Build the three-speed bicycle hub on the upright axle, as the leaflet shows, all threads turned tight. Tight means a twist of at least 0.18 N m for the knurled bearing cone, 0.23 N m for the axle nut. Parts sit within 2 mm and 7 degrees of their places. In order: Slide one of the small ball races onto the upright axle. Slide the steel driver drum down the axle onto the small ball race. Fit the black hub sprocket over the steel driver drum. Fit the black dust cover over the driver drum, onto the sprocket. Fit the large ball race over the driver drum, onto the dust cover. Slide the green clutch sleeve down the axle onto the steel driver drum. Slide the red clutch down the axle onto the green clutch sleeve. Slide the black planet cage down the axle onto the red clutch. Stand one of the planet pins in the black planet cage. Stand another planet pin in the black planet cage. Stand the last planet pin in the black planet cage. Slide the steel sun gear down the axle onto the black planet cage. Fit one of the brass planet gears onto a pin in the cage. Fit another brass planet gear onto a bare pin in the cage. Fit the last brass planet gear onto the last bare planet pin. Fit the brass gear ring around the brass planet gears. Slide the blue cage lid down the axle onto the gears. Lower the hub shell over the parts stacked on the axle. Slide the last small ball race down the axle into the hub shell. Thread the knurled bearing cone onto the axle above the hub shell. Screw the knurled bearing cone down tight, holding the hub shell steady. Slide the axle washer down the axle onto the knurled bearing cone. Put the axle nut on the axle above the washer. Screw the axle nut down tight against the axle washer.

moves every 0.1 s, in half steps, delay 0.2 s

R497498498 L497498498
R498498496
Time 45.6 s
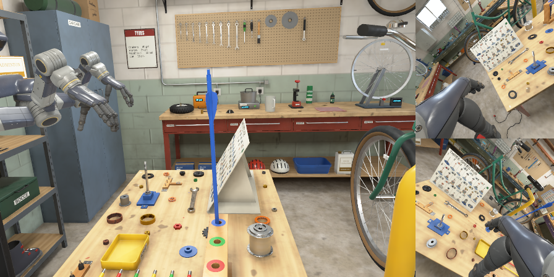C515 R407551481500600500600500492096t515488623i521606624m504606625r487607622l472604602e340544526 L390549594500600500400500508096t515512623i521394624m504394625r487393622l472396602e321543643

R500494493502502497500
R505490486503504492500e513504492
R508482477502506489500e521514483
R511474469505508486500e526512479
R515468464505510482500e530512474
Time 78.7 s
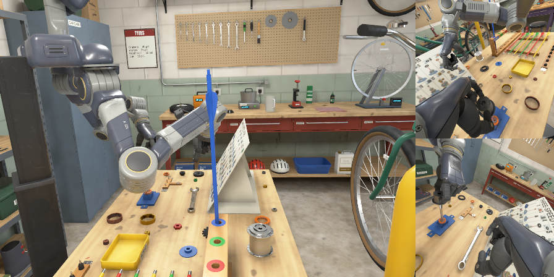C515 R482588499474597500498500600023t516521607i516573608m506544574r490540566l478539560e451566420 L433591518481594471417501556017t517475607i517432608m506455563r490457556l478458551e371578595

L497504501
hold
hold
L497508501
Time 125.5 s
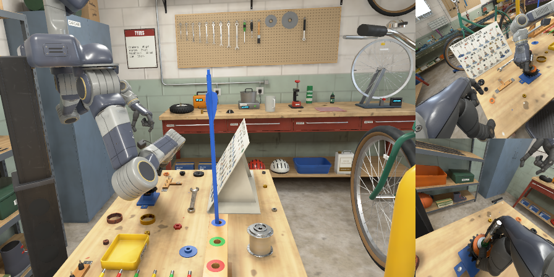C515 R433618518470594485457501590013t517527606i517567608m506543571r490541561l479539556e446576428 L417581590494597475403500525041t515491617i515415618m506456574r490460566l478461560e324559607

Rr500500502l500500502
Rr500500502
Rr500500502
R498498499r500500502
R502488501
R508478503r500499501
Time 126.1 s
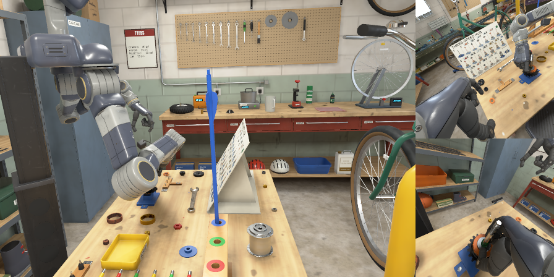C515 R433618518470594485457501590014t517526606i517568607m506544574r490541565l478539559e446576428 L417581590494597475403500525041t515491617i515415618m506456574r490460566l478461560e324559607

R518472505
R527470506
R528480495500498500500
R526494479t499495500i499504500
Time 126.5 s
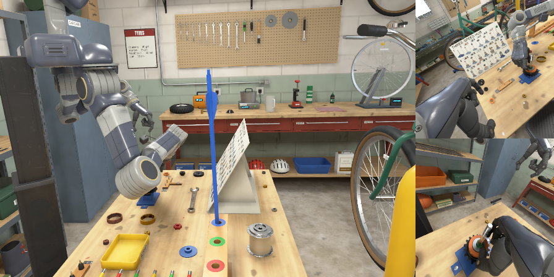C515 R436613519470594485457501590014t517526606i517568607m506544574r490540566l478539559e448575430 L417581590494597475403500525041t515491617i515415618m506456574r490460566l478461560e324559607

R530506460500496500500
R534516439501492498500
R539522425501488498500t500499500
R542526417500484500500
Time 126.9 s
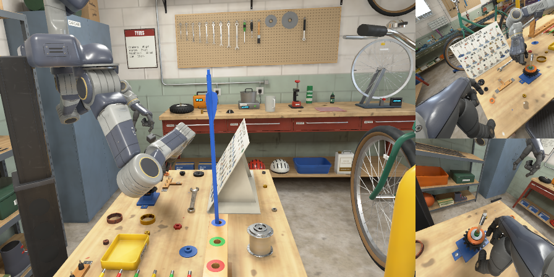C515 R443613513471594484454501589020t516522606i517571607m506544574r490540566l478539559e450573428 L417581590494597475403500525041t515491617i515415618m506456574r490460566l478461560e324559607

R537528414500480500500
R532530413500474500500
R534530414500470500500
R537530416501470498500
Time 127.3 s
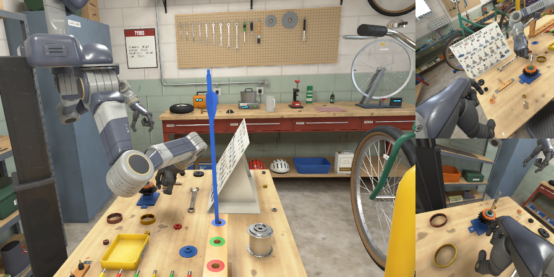C515 R452619495474595481443500582021t516522606i517572607m506544574r490540566l478539559e446568419 L417581590494597475403500525041t515491617i515415618m506456574r490460566l478461560e324559607

R545526419501470498500
R552522424500472500500
R551516438500476500500e532474500
R545512451501482498500e531478501
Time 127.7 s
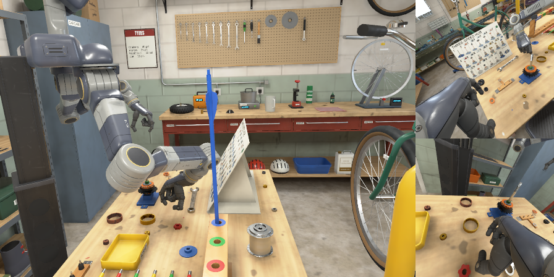C515 R463626474479595476424500565021t516522606i517572607m506544574r490540566l478539559e449562415 L417581590494597475403500525041t515491617i515415618m506456574r490460566l478461560e324559607

R534508465499488497500
R519504479498492499500
R507502490
R501500496
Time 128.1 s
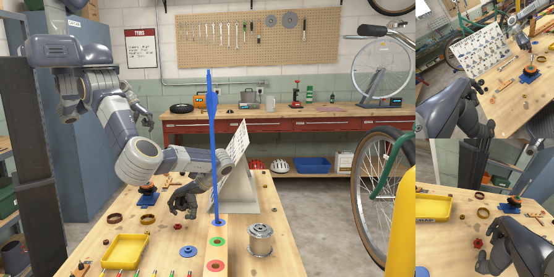C515 R471628466482595475418500557021t516522606i517572607m506544574r490540566l478539559e454558415 L417581590494597475403500525041t515491617i515415618m506456574r490460566l478461560e324559607

hold
hold
R490508500
R483516500
R478526500
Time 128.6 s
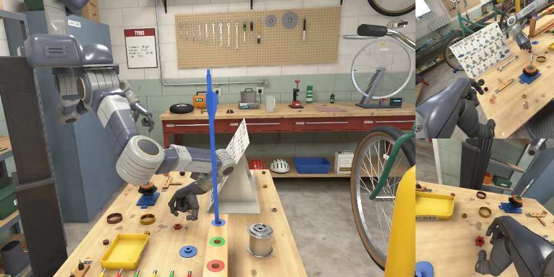C515 R472628466482595474418500557021t516522606i517572607m506544574r490540566l478539559e454558415 L417581590494597475403500525041t515491617i515415618m506456574r490460566l478461560e324559607

R477532499
R487530498
R494524498
R497512501
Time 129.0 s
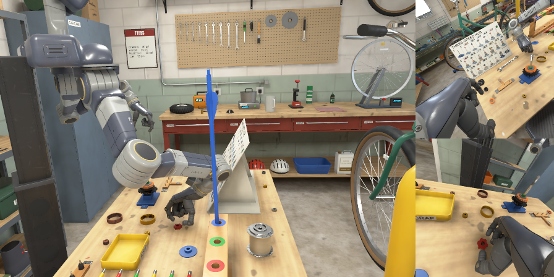C515 R468633466482595474418500557021t516522606i517572607m506544574r490540566l478539559e451561415 L417581590494597475403500525041t515491617i515415618m506456574r490460566l478461560e324559607

hold
Rt500504500i500496500
Rt500505500
Ri500495500
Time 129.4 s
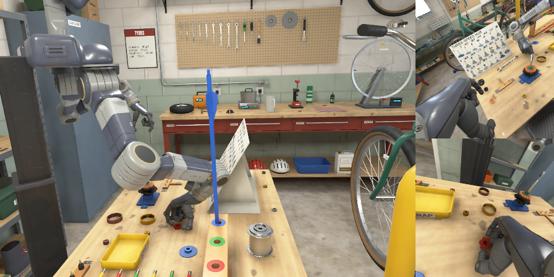C515 R467637466482595474418500557021t517522606i517572607m506544574r490540566l478539559e451562416 L417581590494597475403500525041t515491617i515415618m506456574r490460566l478461560e324559607

Ri500495500
R498500499
Rt500502500i500495500
Rt500499500i500499499
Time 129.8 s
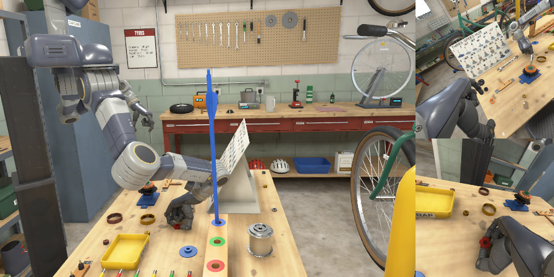C515 R467637466483595474418500557013t517526606i517566608m506544574r490540566l478539559e451562416 L417581590494597475403500525041t515491617i515415618m506456574r490460566l478461560e324559607

Rt500503499i500496498m500500498r500501498l501500498
Rt500506498i501494497m500500497r500500497
Rm500500497l501500497
Rt501507498i502492497m500500497r500500497
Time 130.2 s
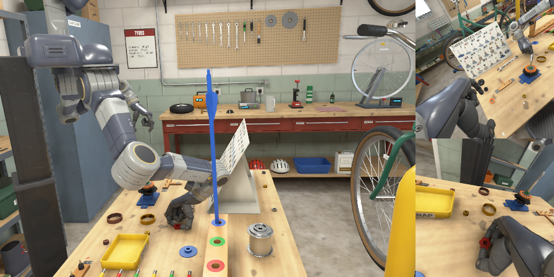C515 R467637466483595474418500557012t517527606i518565607m506544573r490540565l479539558e451562416 L417581590494597475403500525041t515491617i515415618m506456574r490460566l478461560e324559607

Rt500506498i501493497m500500497r500500497l500500498
Rt500503499i500495499m500500497r500500497l500500498
Rt500502499m500500497r500500497l500500498
Rm500500497l500501498
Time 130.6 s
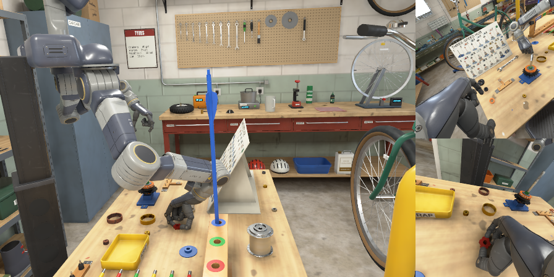C515 R467637466483595474418500557011t517528606i518565608m506544569r490540561l479540556e451562416 L417581590494597475403500525041t515491617i515415618m506456574r490460566l478461560e324559607

R498500499t500504498i501494497m500500497r500501498l500501498
R498490499t500505498i501493497m500500497r500501498
R497478501t500504498i501494497l500501498
R494464508t500502499i501495498m500501498r499501499
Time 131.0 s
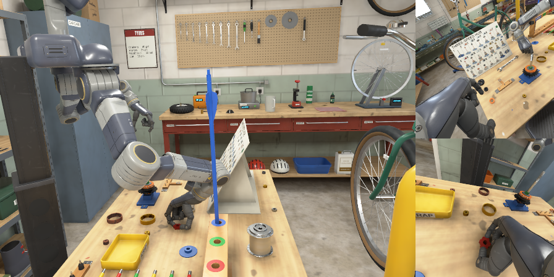C515 R467636466482595474418500557011t518528606i517565608m506544565r490541558l479540553e451562416 L417581590494597475403500525041t515491617i515415618m506456574r490460566l478461560e324559607

R487454520m500501500r499502499l500501500e503486492
R476442539500502500500e506488494
R467432555500506500500m500500501r500501500e507496500
R461428565502508501500e508502506
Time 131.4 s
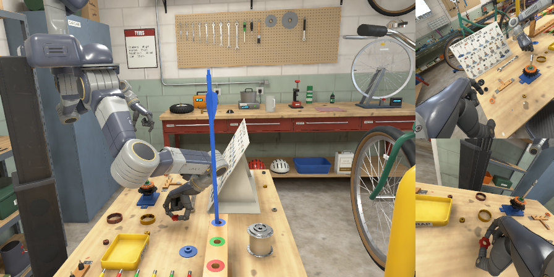C515 R465628469483595474418500557012t518528607i518565608m506545564r490542557l478541552e451560415 L417580590494597475403500525041t515491617i515415618m506456574r490460566l478461560e324559607

R457428570502508501500t499503498e514504515
R456432572500508500500t499504498i501494497m500500499
R455434573500508500500t499505498i501493497r500501499l500500499
R456436576500510500500i501492497
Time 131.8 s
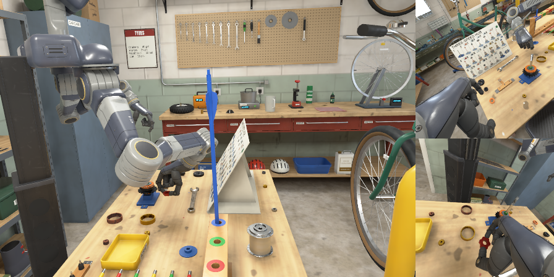C515 R456610486481595476421500562012t517528607i518565608m506545564r490542557l478542552e454560417 L417581590494597475403500525041t515491617i515415618m506456574r490460566l478461560e324559607

R455438578500512500500i501493497
R452444581502512501500i501492496r500500499e541506550
R452452581501512503500t501506497i502491496m500501499e544504556
R457468577502514501500e536508558
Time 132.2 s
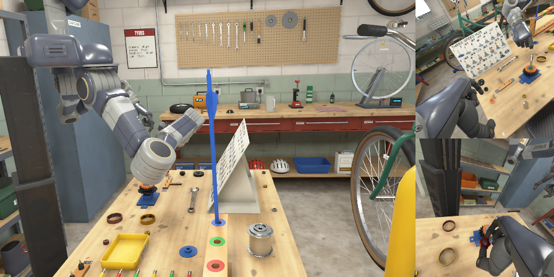C515 R447598502480595477426501567012t517528607i517565608m506545563r490543557l478542551e460562424 L417581590494597475403500525041t515491617i515415618m506456574r490460566l478461560e324559607

R462484571502514501500e526510554
R472496551500512500500t500507497
R484504530500510500500
R494506513t500505497i501492496
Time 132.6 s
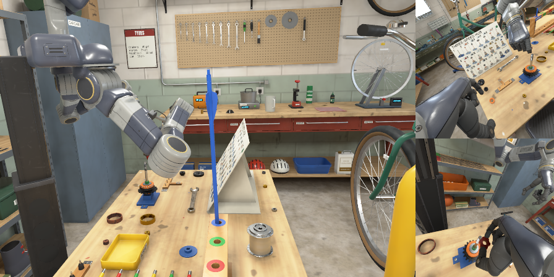C515 R438592518477595479432500574012t518528607i518565608m506546563r490543556l478542551e468563436 L417581590494597475403500525041t515491617i515415618m506456574r490460566l478461560e324559607

Rt499503498i500495497
R499500497t499502499i500495498m500499501
Rr500500501l501500501
Ri501495498m500499502
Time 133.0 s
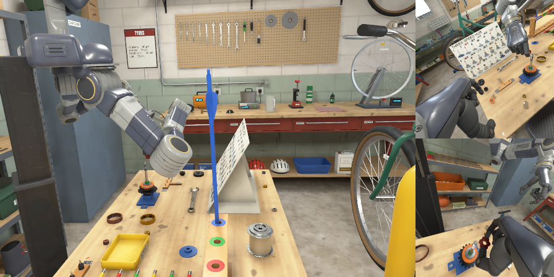C515 R437593521476595479435500576012t518528607i517565608m506546563r490543556l478542551e469564440 L417581590494597475403500525041t515491617i515415618m506456574r490460566l478461560e324559607

R493502493r500499501
R487504487498500499500
R484504484497500498500
R482506483497500498500
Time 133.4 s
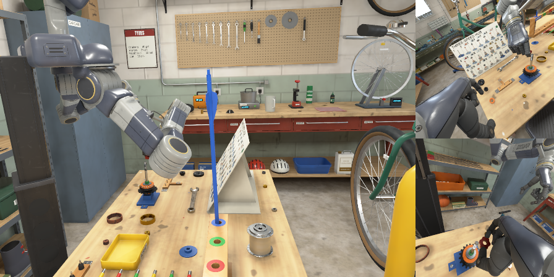C515 R436593520477595479435501576012t517528607i518565608m506544565r490542557l479542552e468565439 L417581590494597475403500525041t515491617i515415618m506456574r490460566l478461560e324559607

R488508489
R496508495
R498508499
R497508501
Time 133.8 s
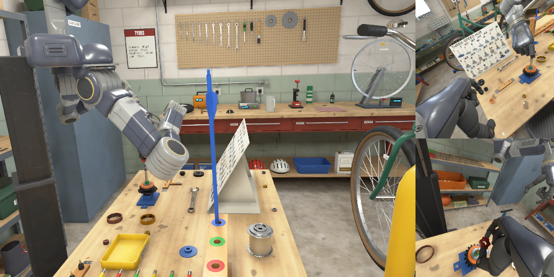C515 R433595518477595478435502576012t517528607i518565608m506544565r490542557l479542552e467565437 L417581590494597475403500525041t515491617i515415618m506456574r490460566l478461560e324559607

R498508499
R499508497
hold
hold
